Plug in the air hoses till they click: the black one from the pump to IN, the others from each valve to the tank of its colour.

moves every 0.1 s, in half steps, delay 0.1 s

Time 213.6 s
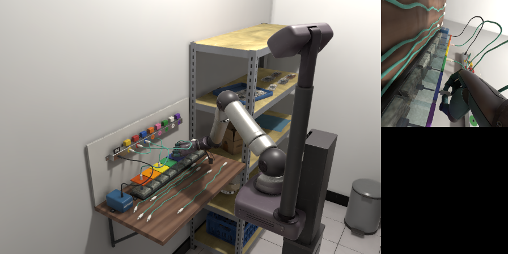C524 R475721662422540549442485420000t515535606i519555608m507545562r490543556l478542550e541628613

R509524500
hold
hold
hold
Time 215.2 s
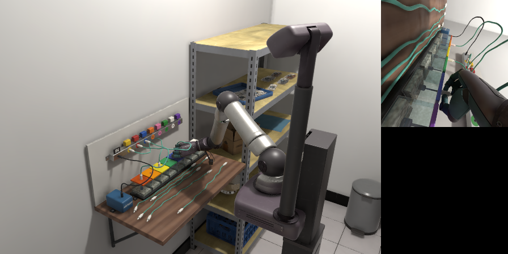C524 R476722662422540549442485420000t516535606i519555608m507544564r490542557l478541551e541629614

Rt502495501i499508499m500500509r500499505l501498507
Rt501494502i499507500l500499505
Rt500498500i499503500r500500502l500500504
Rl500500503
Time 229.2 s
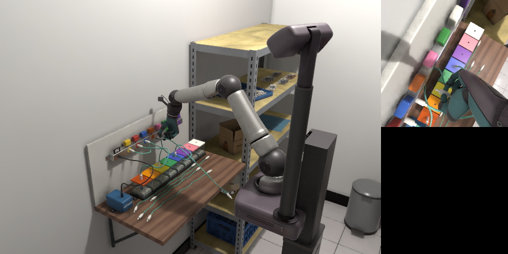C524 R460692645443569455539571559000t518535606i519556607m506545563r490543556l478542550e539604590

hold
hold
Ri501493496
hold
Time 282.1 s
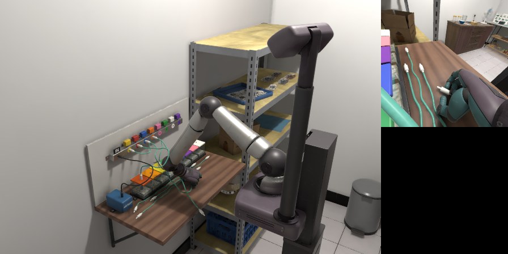C524 R499747636494588547599500512009t518530605i518564606m506543574r490540566l479539559e521629597

Rt499502502i499498502
Rt499503501i500497501
Ri500496501
Rt499504501i500496501
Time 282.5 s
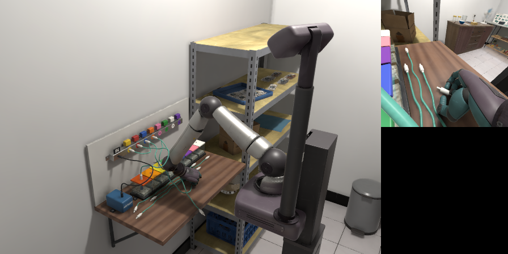C524 R499747636494588547599500511008t518531606i518563607m506543575r490540566l479539559e521629597

Ri500496501
Ri500496501
Rt499498500i500496500
Ri500496500
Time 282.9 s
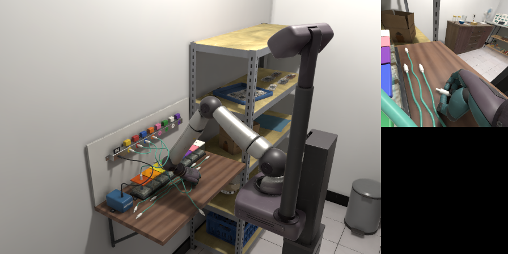C524 R499747636495588547599500511003t519533606i518560607m506543575r490540566l479539559e521629597

Ri500496501
Rt500505499i501496499m500500499r500500499l500500499
Rt500512496i502492496m500500497r500500497l501500498
Rt501517493i503488493l501500497
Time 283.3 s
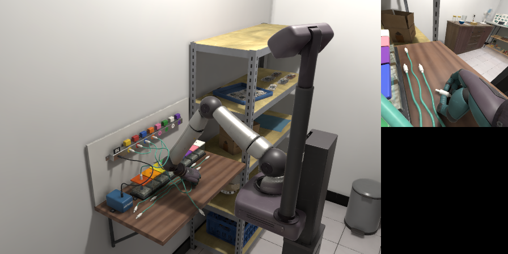C524 R500747636495588547599500511002t519533605i519556606m506543574r490540565l478539559e521629597

Rm500500497r500500497
Ri503487494m500500497r500500497l501500497
Rt500514494m500500497
Rm500500497r500500497l500500498
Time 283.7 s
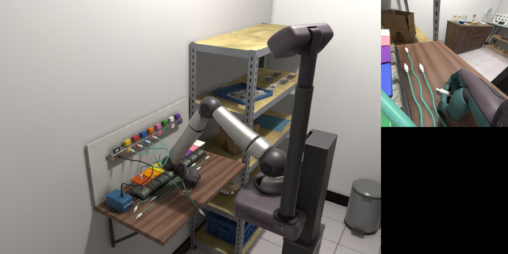C524 R499747636495588547599500511000t519535605i519556606m506543570r490540561l479539555e520629597

Rm500500497r500500497l500500498
hold
Rt501514493m500500497r499501498l500501498
hold
hold
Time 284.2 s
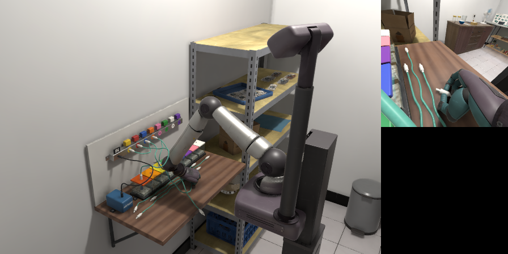C524 R499747636495588547599500511000t519535605i519556606m506543565r490541558l479540552e520629597

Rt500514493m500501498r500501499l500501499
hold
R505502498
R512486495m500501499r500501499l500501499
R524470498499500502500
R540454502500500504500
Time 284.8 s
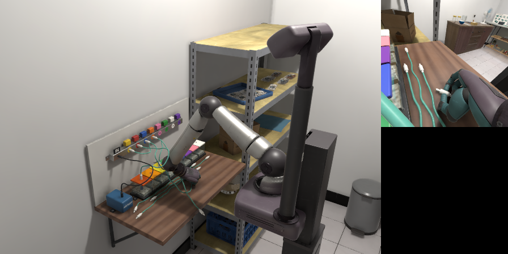C524 R500747636495589546599500511000t518535605i519556607m506545563r490542556l478541551e521629597

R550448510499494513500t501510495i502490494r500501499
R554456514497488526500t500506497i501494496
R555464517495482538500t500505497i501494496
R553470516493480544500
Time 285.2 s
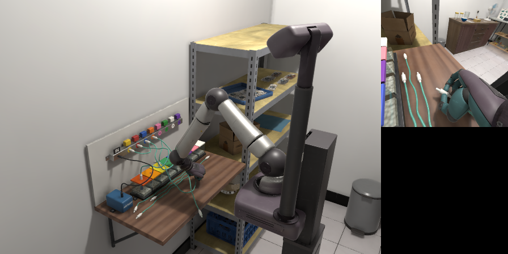C524 R506740637486588545599508515000t518535605i519556607m506545562r490543555l478542550e527620596

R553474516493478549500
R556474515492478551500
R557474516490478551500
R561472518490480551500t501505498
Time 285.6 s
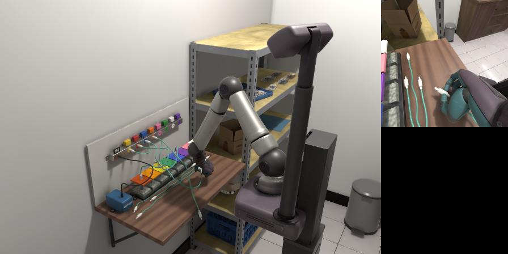C524 R513736640460583540591532525001t518535605i519556607m506545562r490543555l478542550e541607596

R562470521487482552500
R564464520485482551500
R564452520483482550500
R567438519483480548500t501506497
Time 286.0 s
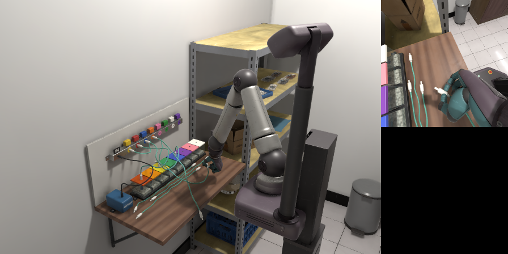C524 R521730643436571530576557530001t518535605i519556607m506545562r490543555l478542550e555599594

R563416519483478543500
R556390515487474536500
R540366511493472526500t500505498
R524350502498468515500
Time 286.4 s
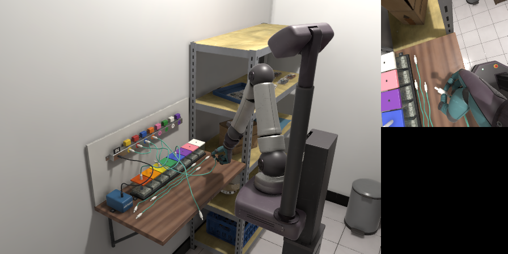C524 R529717646419556516558575532001t518535605i519556607m506545562r490543555l478542550e570592589

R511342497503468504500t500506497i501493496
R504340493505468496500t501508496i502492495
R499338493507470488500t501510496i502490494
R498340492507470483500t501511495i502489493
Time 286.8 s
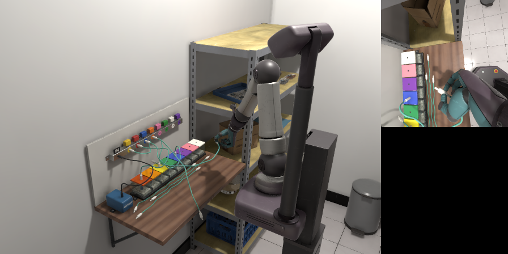C524 R531694646416554503550576542000t518535605i519556607m506545562r490543555l478542550e571584571

R495340493506472481500t502513493i503487491
R491340491506474478500t502514492i502486490
R487340486505476480500i500486490
R481340480504478481500
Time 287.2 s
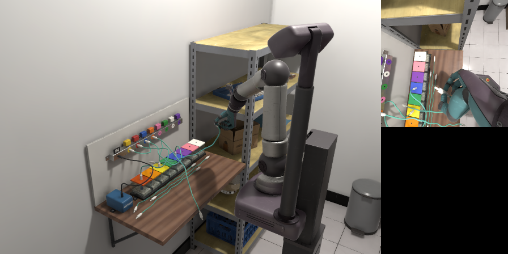C524 R530670644422562493550569552000t519536605i519556607m506545562r490543555l478542550e576580555

R475344475501478487500
R467348468497478489500
R460352461491478491500
R452356455484478491500
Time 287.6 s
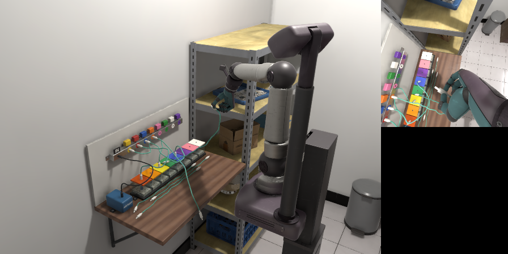C524 R526647640428568485550565558000t519536605i519556607m506545562r490543555l478542550e580580547

R446360449477478492500
R441364446473476492500
R436368446476474493500
R428372444485472498500
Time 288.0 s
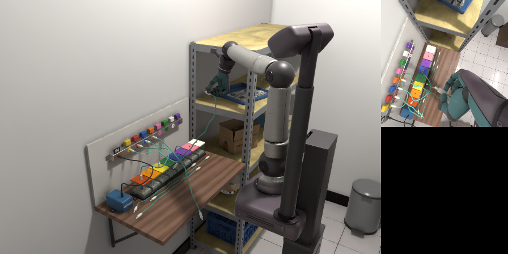C524 R518626632434569470546569556000t519536605i519556607m506545562r490543555l478542550e578580549

R421406453493474501500
R410464472498480503500
R409528495501486503500
R419584519
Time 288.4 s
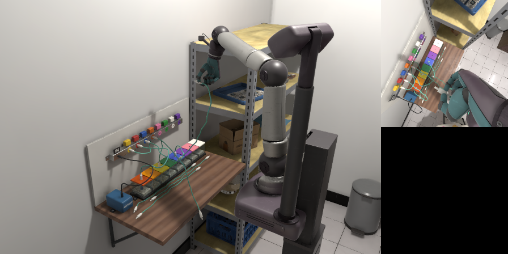C524 R506613625439568459540571558000t519536605i519556607m506545562r490543555l478542550e574580554

R433616534t500510495i502489493
R444634542t500507497i502492495
R451640546t501509496i501490493
R452642549t502511494i499489492e462518555
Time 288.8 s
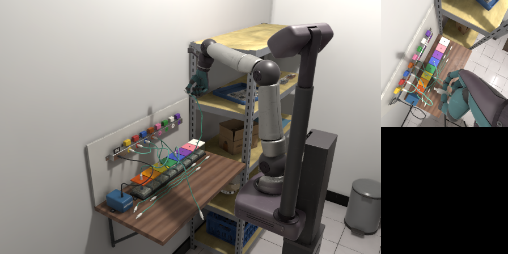C524 R495629630440568458538571560000t518536606i522556607m506545562r490543555l478542550e569582560

R452640549t502513493i499487491
R451640551t503514492i500486490
R450638552i503486490
R449636554
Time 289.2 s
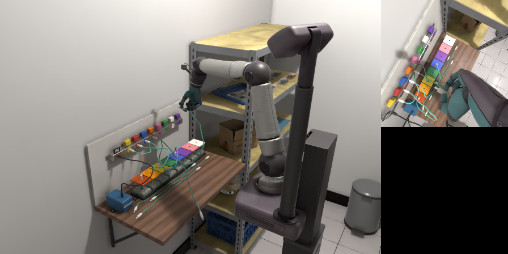C524 R487651638440568458538571560000t519536605i519556607m506545562r490543555l478542550e562585568

R447634557
R446634559
R443632560
R442632562
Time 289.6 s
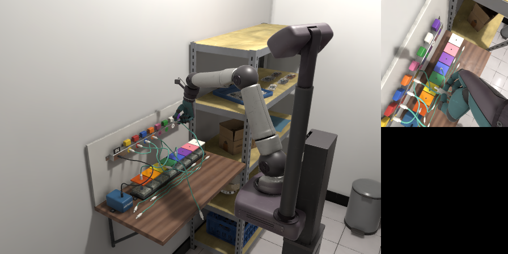C524 R479671646440568458538571560000t519536605i519556607m506545562r490543555l478542550e553591579

R444618558
R451600551
R457574540
R461548533t502512494i503488492
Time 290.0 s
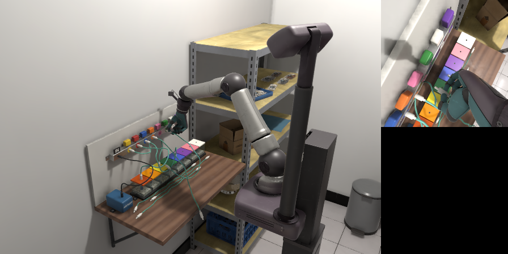C524 R470689655440568458538571559000t519536605i519556607m506545562r490543555l478542550e544602591

R468528524t501507497i502492495
Rt501505498i501494496
hold
R499500502
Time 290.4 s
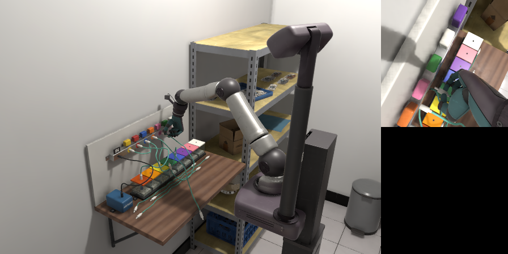C524 R465694659440568458538571560000t519535606i519556607m506545562r490543555l478542550e539609596

hold
hold
hold
hold
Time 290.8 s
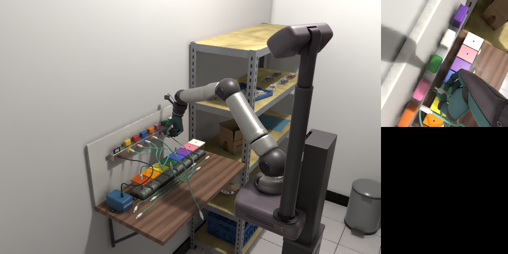C524 R465694659439568458538571560000t519535606i519556607m506545562r490543555l478542550e539609596

hold
hold
hold
hold
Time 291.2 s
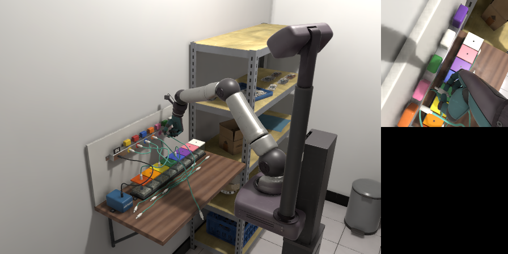C524 R465694659439568458538571560000t519535606i519556607m506545562r490543555l478542550e539609596

hold
hold
hold
hold
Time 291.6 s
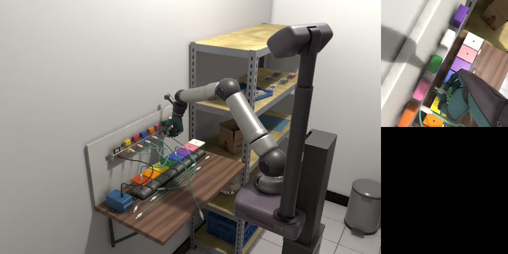C524 R465694659439568458538571560000t519535606i519556607m506545562r490543555l478542550e539609596

hold
hold
hold
hold
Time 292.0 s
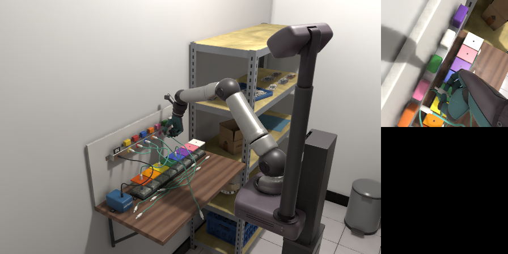C524 R465694659439568458538571560000t519535606i519556607m506545562r490543555l478542550e539609596

hold
hold
R522480494
R544460490
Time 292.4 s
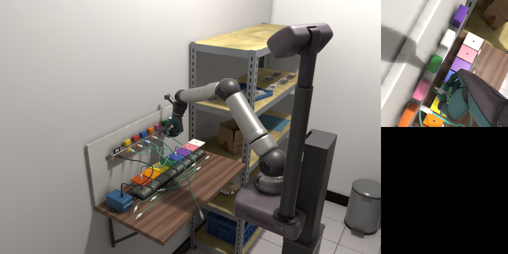C524 R465694659439568458538571560000t519535606i519556607m506545562r490543555l478542550e539609596

R573434488
R592418483
R602408482
R604404478
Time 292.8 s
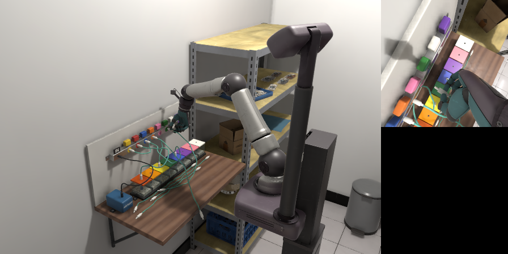C524 R475685658439568458538571560000t519535606i519556607m506545562r490543555l478542550e545603592

R601402476
R597404474498500499500
R591406473t500505498
R586408473
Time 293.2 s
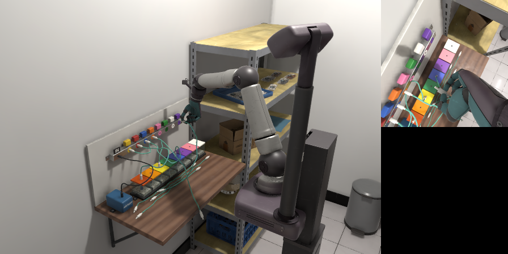C524 R490670654439568458538571560000t519535606i519556607m506545562r490543555l478542550e555593584

R582408473t500507497i502492495
R580408472t500505498i501494496
R580408472
R578408471
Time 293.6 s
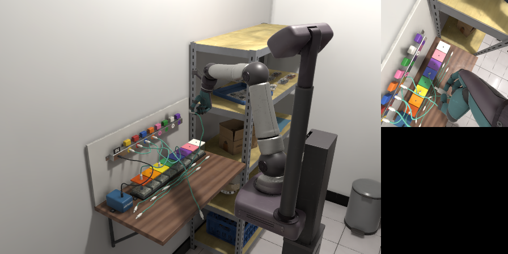C524 R502657651439568458538571559001t518535606i519556607m506545562r490543555l478542550e563587576

R578410471
R577408470
R577408470
R578408471
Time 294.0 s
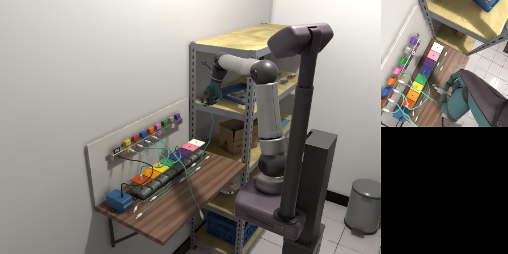C524 R514643646439568458538571559001t518535606i519556607m506545562r490543555l478542550e569583568

R579408469
R578408471
R578408471
R576410471
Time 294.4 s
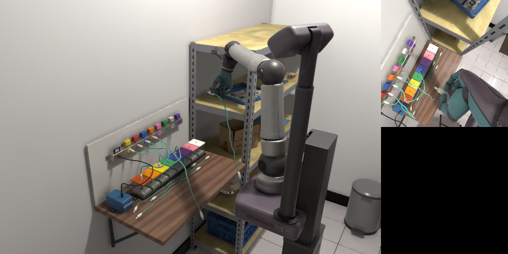C524 R525629642439568458538571559001t518535606i519556607m506545562r490543555l478542550e574581561

R570418473
R559430476t501506498i502493495
R542452482t501505498
hold
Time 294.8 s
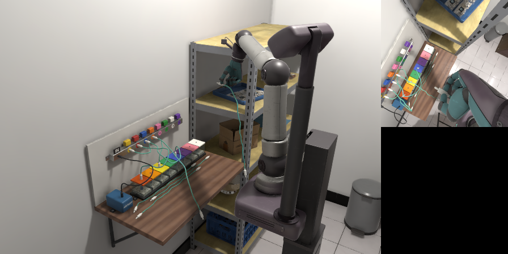C524 R536617638439568458538571559001t518535606i519556607m506545562r490543555l478542550e576581557

hold
hold
hold
hold
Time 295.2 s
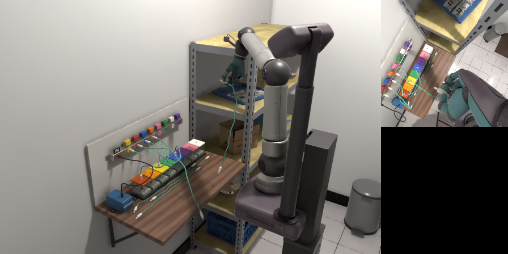C524 R537615637439568458538571559001t519535606i520556607m506545562r490543555l478542550e577580556

hold
hold
hold
hold
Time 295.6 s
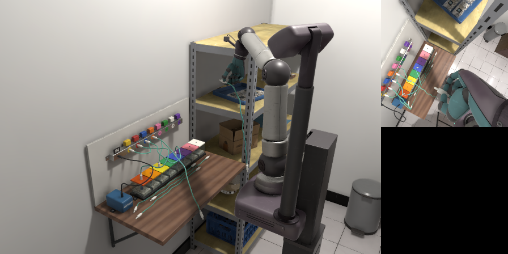C524 R537615637439568458538571559001t519535606i520556607m506545562r490543555l478542550e577580556

hold
hold
hold
hold
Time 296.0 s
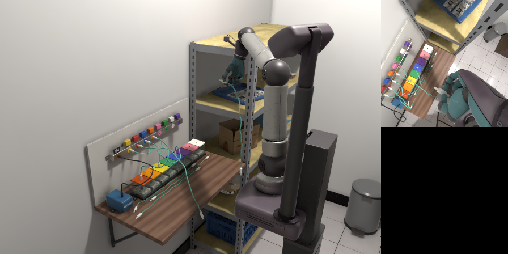C524 R537615637439568458538571559001t519535606i520556607m506545562r490543555l478542550e577580556

hold
hold
hold
hold
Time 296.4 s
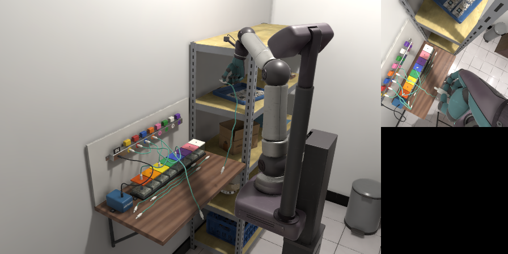C524 R537615637439568458538571559001t519535606i520556607m506545562r490543555l478542550e577580556

hold
hold
hold
R497498501
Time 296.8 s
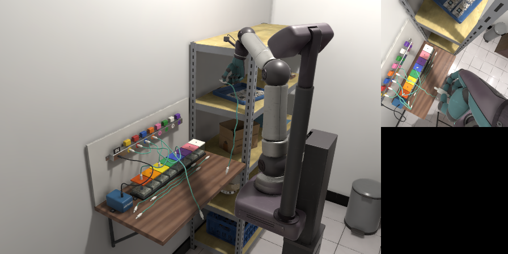C524 R537615637439568458538571559001t519535606i520556607m506545562r490543555l478542550e577580556

R474496501
R442494504
R406494509
R380500513
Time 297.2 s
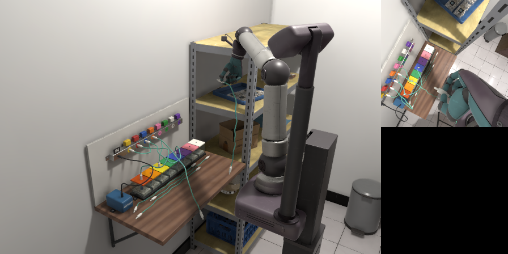C524 R533615638439568458538571559001t519535606i520556607m506545562r490543555l478542550e576581557

R371522517
R373548518502500501500
R384578520
R397598520
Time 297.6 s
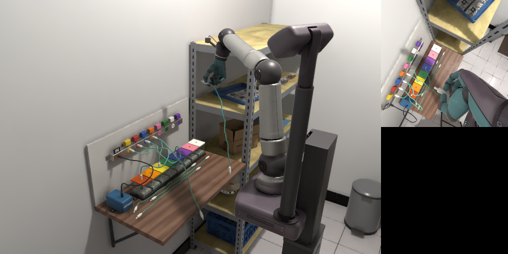C524 R514618641440568458538571559001t519535606i520556607m506545562r490543555l478542550e571582563

R412614522t502507497i501492495
R424622521t502509496i501490494
R430626523t502510495i501489493e469518542
R431628521t502512494i501488491e467520546
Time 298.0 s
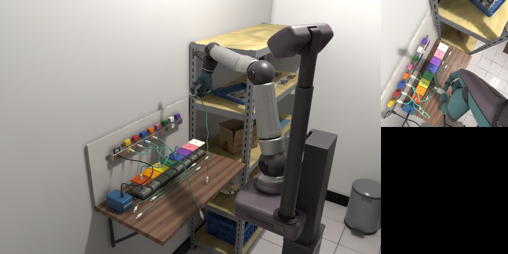C524 R500635644440568458538571560000t519535606i520556607m506545562r490543555l478542550e566584569

R432630524t502513493i502486490
R433630525t502514493
R432630526t502516492i503484490
R432630526i503485490
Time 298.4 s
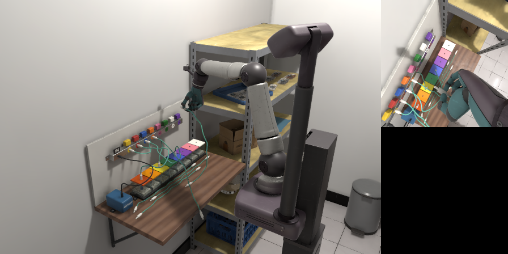C524 R489655648440568458538571560000t520536605i519556607m506545562r490543555l478542550e560588576

R432630526
R434628527
R433626529
R433622529
